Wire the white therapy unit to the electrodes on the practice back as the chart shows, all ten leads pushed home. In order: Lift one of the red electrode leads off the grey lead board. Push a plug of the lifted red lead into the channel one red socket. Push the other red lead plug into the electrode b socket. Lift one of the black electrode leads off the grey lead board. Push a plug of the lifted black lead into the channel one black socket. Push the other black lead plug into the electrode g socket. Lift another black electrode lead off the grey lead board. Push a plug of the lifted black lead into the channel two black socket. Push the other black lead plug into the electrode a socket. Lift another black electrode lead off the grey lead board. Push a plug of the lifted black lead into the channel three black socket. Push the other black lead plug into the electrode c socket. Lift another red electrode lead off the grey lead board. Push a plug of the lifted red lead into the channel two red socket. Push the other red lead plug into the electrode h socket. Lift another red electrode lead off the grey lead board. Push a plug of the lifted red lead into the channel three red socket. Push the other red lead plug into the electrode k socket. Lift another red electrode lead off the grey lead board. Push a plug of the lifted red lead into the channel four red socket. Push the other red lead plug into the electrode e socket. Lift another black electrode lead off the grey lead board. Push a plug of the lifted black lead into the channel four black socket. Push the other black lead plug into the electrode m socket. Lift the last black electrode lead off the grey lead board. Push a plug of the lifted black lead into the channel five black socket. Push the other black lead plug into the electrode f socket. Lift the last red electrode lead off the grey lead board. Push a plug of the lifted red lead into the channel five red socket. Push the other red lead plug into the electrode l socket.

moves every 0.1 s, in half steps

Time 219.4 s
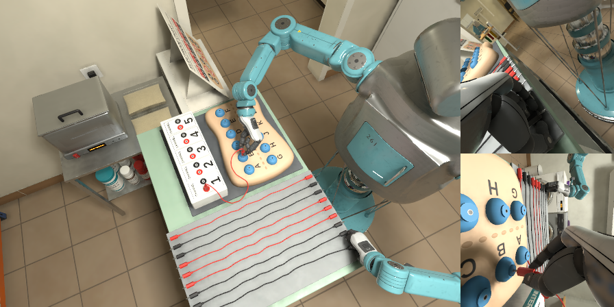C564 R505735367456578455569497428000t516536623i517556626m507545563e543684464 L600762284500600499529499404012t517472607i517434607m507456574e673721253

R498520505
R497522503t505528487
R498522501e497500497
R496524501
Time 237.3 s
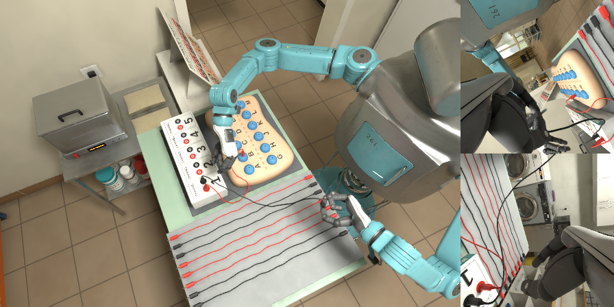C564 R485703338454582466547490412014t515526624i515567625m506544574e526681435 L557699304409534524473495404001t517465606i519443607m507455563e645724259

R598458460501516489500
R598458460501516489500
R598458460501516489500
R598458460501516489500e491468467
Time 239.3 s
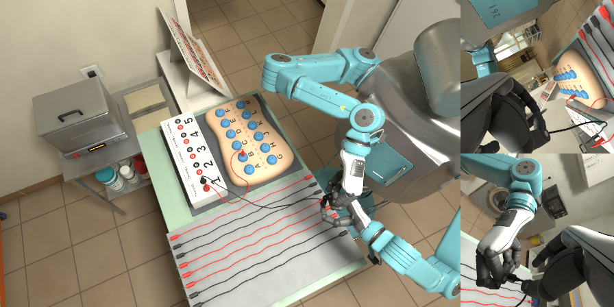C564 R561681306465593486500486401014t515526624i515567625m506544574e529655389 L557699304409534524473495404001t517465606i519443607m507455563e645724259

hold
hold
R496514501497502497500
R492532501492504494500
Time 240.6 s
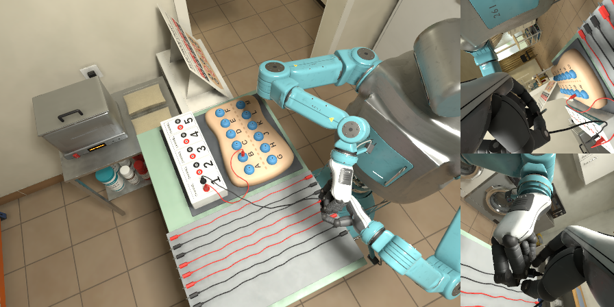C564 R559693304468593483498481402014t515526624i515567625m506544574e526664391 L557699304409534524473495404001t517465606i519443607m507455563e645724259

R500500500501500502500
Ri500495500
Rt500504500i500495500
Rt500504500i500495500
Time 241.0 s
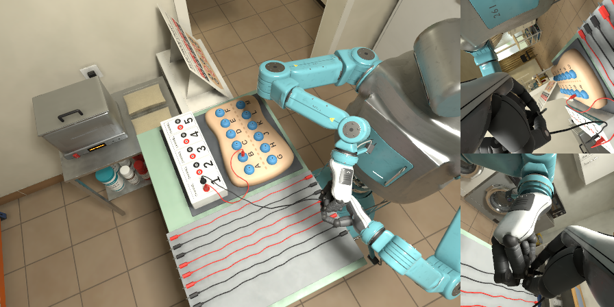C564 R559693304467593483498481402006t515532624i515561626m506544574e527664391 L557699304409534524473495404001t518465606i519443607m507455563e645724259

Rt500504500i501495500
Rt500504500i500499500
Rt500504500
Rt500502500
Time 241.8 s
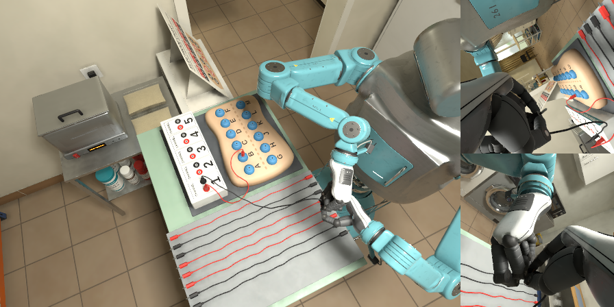C564 R559693304467593483498481402000t516536624i518558626m506544572e527664390 L557699304409534524473495404001t518465606i519443607m507455563e645724259

Rt502520492i503478491m500500497 Lt500497499i500503499
Rm500500497 Lt500501500i500499500
Ri500478490m500500497 Lt500502500
Ri501478490m500500497 Lt500502500i500499499
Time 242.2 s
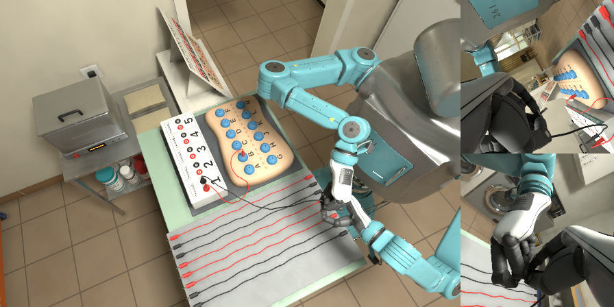C564 R559693304467593483498481402000t515537624i521558626m506544568e527664390 L557699304409534524473495404004t518466606i518440608m507455563e645724259

Lt500503500i500499499
Rt504519493i499478490m500500497 Lt499506501i499495499m500500502
Lt499510500i499488499m500501506
Rt505520492m500500497 Lt498514502i498481499m500502507
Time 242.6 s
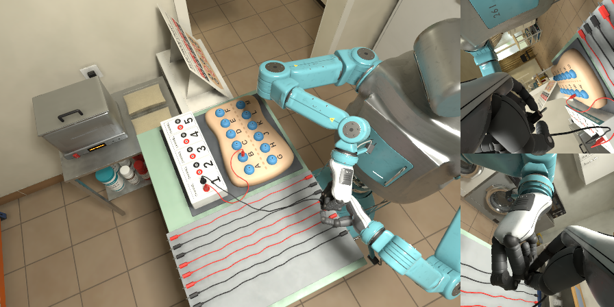C564 R559693304467593483498481402000t515536624i516557625m506544565e527664390 L557699304409534523473495404015t518474607i517432607m507456566e645724259

Lt497514505i498482505m500501507
Lt497516513i498483514m500500506
Ri504479491m500501498 Lt499516515i499487517
Lt503512512
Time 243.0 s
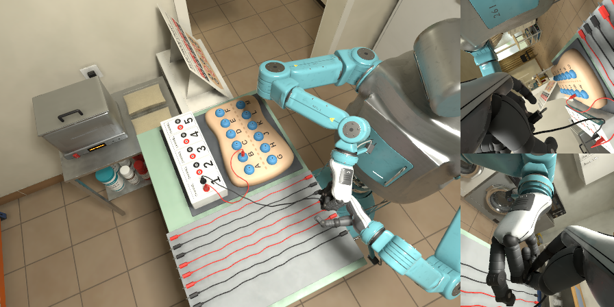C564 R559693304467593483498481402000t516536624i516557625m506545563e527664391 L557699304409534524473495404046t515494621i515410623m507456573e645724259

Lt502506506i500497505
hold
Lt499500501
hold
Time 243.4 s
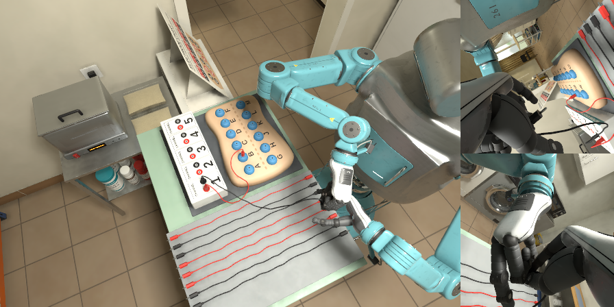C564 R559693304467593483498481402000t516536624i516557626m506545562e527664391 L557699304409534524473495404050t516497625i515408625m507456574e645724259

L506498498t498501499m499500501
L516494497
R496498508 L529490492t499501500
R493496515 L538488489
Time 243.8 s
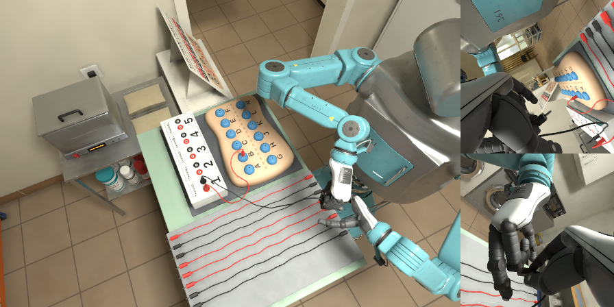C564 R558693305467593483498481402000t516536624i516557626m506545562e526664391 L562698303409534523473495404051t515498624i515409625m506456574e647724257

R485492531500498500500 L541490490501498496500
R481492543501496502500 L539498491502494489500
R475500549501490504500 L535510490504490480500
R475510549500482506500 L528522490503486473500
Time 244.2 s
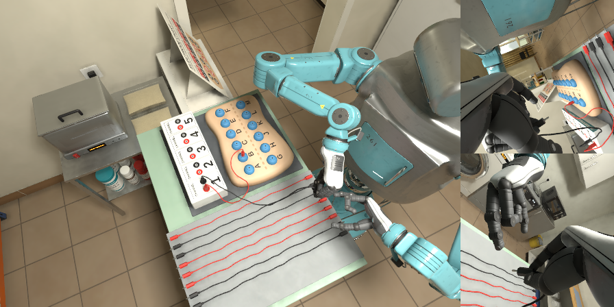C564 R554693314466592481504481402000t516536624i516557626m506545562e524665401 L570699301412543519479499402051t515498625i515409625m506456574e654723255

R473518550499474511500e492518585 L524530490502484470500
R471524550500470513500 L523532492503484467500
R471528550500468513500 L525530491503484467500
R471530550501466515500 L524532490503484467500
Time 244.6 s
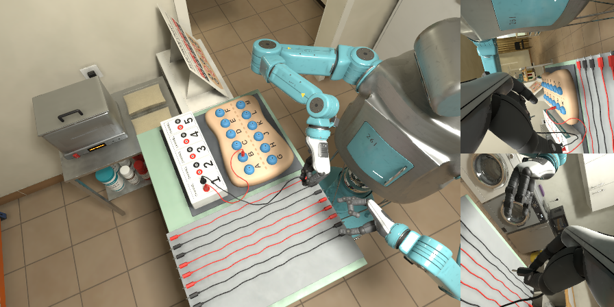C564 R548698325463589473528482405000t516536624i516557626m506545562e523670420 L576706298423563510491505401051t515498625i515409625m506456574e659720252

R472530552501466515500 L522532490503484467500
R475530555501466515500 L522532490503484467500
R475528557500468513500 L522530490503484467500
R475528557500468513500 L522532490505484466500
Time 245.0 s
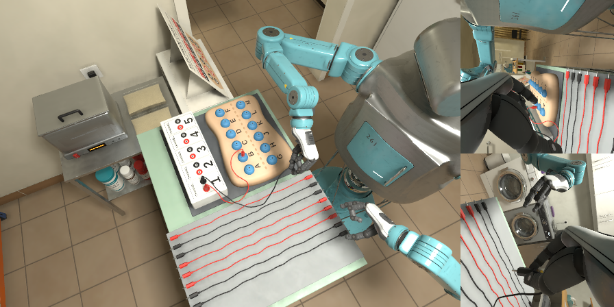C564 R543704336462585463551486415000t516536624i516557626m506545562e528674440 L581714296439579504505508400051t515498625i515409625m506456574e662717250

R475530557501466515500 L522534490505484466500
R475530557501466515500 L521534488503484467500
R479532560500470513500 L519532489503484467500
R477536563499476511500 L519532489503484467500
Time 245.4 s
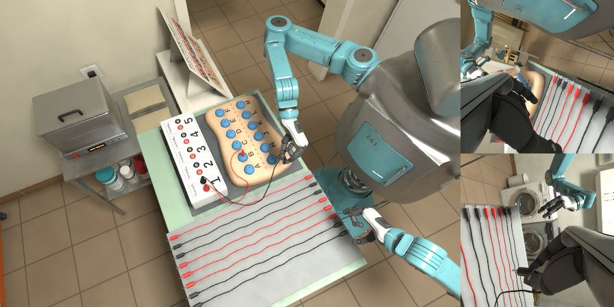C564 R538710349463581454570492429000t516536624i516557626m506545562e536677455 L586721294460592501519509402051t515498625i515409625m506456574e663716249

R477544567501484508500 L519534489503484467500
R479550569502490506500 L521534488503482467500
R483554561 L522534490503482467500
R487556547 L522536490503484467500
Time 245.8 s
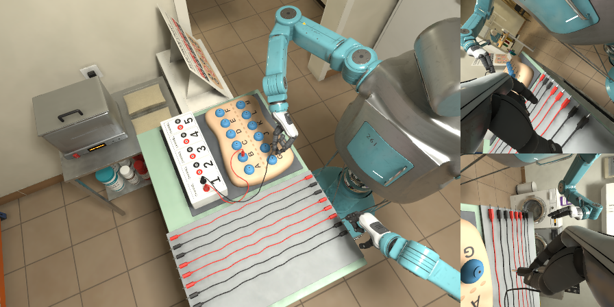C564 R534721362463580452575494434000t516536624i516557626m506545562e546677467 L592729291483599499533505406051t515498625i515409625m506456574e664715248

R493554528 L518540490503486472500
R496550512 L514548491502488476500
R499536503 L511558494500492483500
R501524502 L506562498501496491500
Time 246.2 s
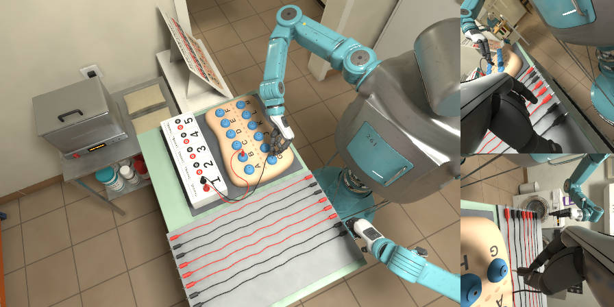C564 R533730365463580452575495434000t516536624i516557626m506545562e548678469 L595740290499600500541500409051t515498625i515409625m506456574e666716249

R500510500 L502550499
L502536499
R500500500 L502518499
hold
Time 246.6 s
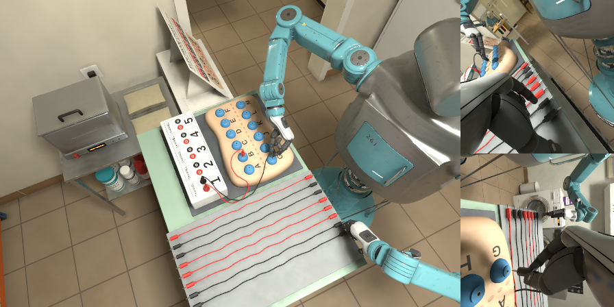C564 R533731365463580453575495434000t516536624i516557626m506545562e548678469 L595747290500600501541501409051t515498625i515409625m506456574e668718251

hold
R499504498 L498524501499500498500
R497508497503500501500 L497546499
R497510497 L499548498
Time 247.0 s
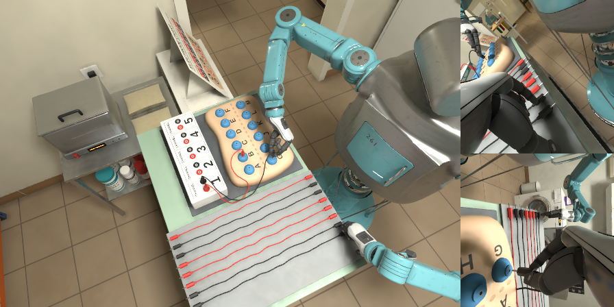C564 R533732364463580453575496433000t516536624i516557626m506545562e548678469 L595753289501600500541500409051t515498625i515409625m506456574e669720252

R500508500501500502500 L500538500498500501500
R501508502 L501524502
R500508500 L499512498
R499506498 L504504488
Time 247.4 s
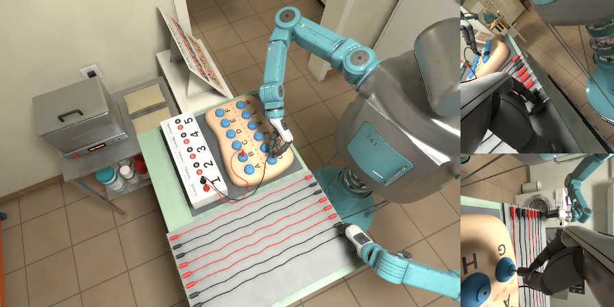C564 R533734364462580453575496434000t516536624i516557626m506545562e547679468 L595757289500600500541499409051t515498625i515409625m506456574e670721253

L511500477
L514500472
L512500473
L506496485
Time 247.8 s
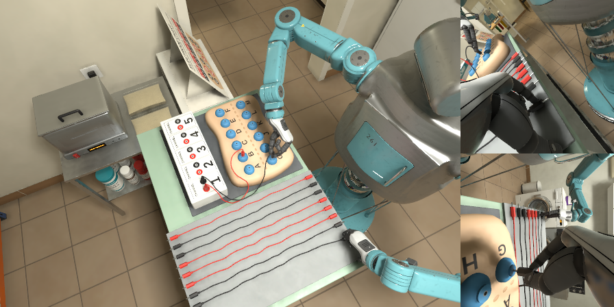C564 R533734364462580453575496434000t516537624i516557626m506545562e547679468 L598757284500600500541500409051t515498625i515408625m506456574e673719252

L501490497
L499492503
L499496503
hold
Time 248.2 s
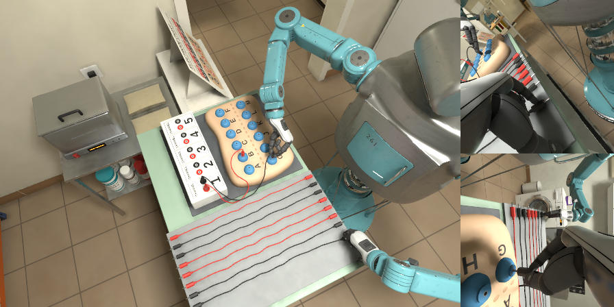C564 R533734364462580453575496434000t516537624i516557626m506545562e547679468 L598756284500600499541499409051t515498625i515408625m506456574e673719251

hold
R501508502497500499500t504524490i504475489 L497500516500510500500t500498500i500504497
R501516502494500500500t504529486i505471485 L492500532500518500500t500496497i500510488
R499522503t505529486i505470485 L492502539502522499500t501491490i501512483
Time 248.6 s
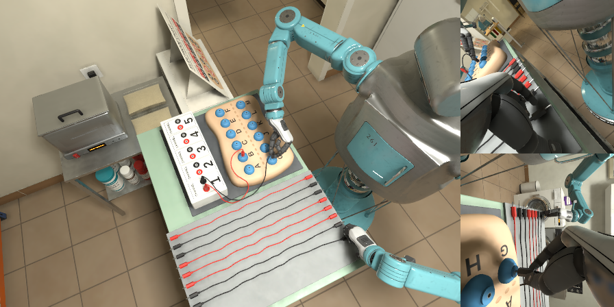C564 R533735364462579451575495434000t515537624i516557626m506545562e548679469 L597756288500600500533500406043t515495623i515417619m506456574e670720252

R496520501i506470484 L491502535503520501500t501488483i501510486
R496522501 L495512521500512500500t501491485i502509493
R497524503 L498520507500504500500t500490490i501510498
R497518503 L501524502t501490496
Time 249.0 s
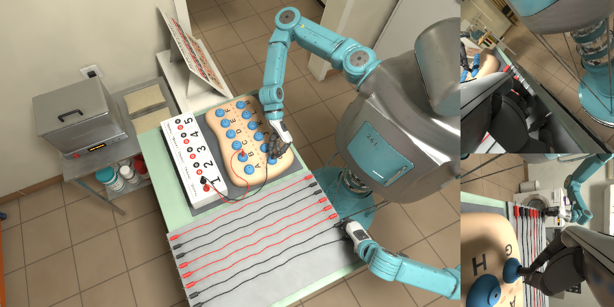C564 R533737365462578450575494434000t514538623i516558626m506545562e548679469 L596759292500600500525500403024t516482607i517429608m506456574e667722254

Rt505528487 L498524501t501490499i500505500
R498510501 L497520499t500496500i500501500
R499504498 L497512499t500497498i501506497m501500498
R499502498 Lt500502500i500503500m501500500
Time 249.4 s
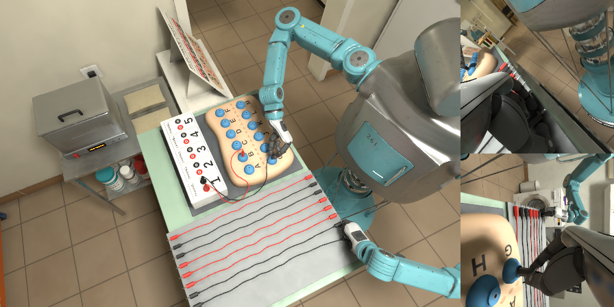C564 R533737365462579451574494434000t514537623i516557625m506545562e548679469 L596762292500600500526500403015t517475606i517434606m506456573e667723254

Lt500498500
Lt501497501m500500501
Lt501495499i501505499m500500499
Rt503522491i504476489 Lt501489496i502511495m500500497
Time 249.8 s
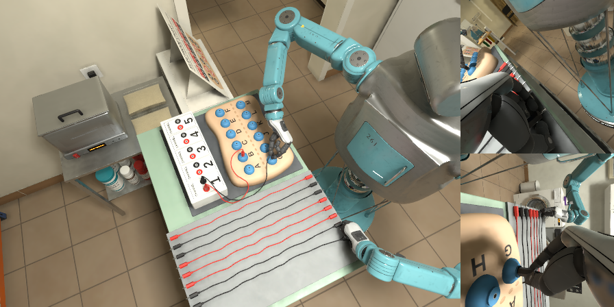C564 R533737365462579451575494434000t514537623i516557625m506545562e548679469 L596762292500600500526500403010t518472606i518437607m507456574e667723254

Rt501508497i501492497 Lt501488495i503513494
Rt500499500i500501500 Li502509496m500500497
Rt500499500i499501500 Lt500494499i500505500m500500497
Rt500498500i499502500 Lm500500497
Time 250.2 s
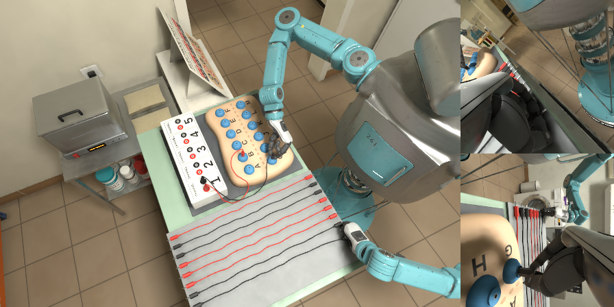C564 R533737365462579451575495434002t514535624i516560626m506545562e548679469 L596762292500600501526500403002t518466604i519442606m507456570e667723254

Rt500498500i499502500 Lt501494499i501506499m500500497
Rt500495500i499505500m500500502 Lt501497499i501504498m500500497
Rt501489500i499509499m500497504 Lt500501500i500502499m500500497
Rt501491501i500508500m500499505 Lm500500499
